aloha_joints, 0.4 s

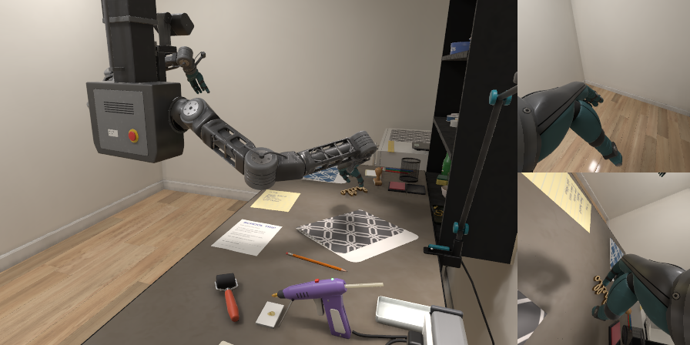R joints -39 59 59 81 107 -78 -113, 357 -716 92, 50 -25 -83, 44 90 -1, 30, tips 15 16 125, 15 78 126, 6 44 74, -10 41 66. L joints 115 40 -85 110 -112 100 -53, 558 129 386, 42 -31 -85, -61 -80 0, 96, tips 15 12 123, 21 -106 124, 4 -106 125, -13 -107 122. Torso joints 367. Base. Camera -948 -1053 514, 83 48 -29, 50 -87 0
[2.007, 0.702, -1.484, 1.924, -1.960, 1.742, -0.918, 1.00, 0.015, 0.012, 0.123, 0.021, -0.106, 0.124, 0.004, -0.106, 0.125, -0.013, -0.107, 0.122, -0.684, 1.021, 1.028, 1.406, 1.862, -1.353, -1.974, 0.31, 0.015, 0.016, 0.125, 0.015, 0.078, 0.126, 0.006, 0.044, 0.074, -0.010, 0.041, 0.066, 0.367, 0.000, 0.000, 0.000]

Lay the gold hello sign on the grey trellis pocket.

[2.007, 0.702, -1.484, 1.923, -1.960, 1.742, -0.919, 1.00, 0.015, 0.012, 0.123, 0.021, -0.106, 0.124, 0.004, -0.106, 0.125, -0.013, -0.107, 0.122, -0.497, 1.220, 0.682, 1.322, 1.958, -1.176, -1.929, 0.30, 0.015, 0.016, 0.125, 0.015, 0.078, 0.126, 0.006, 0.044, 0.074, -0.010, 0.041, 0.066, 0.367, 0.000, 0.000, 0.000]
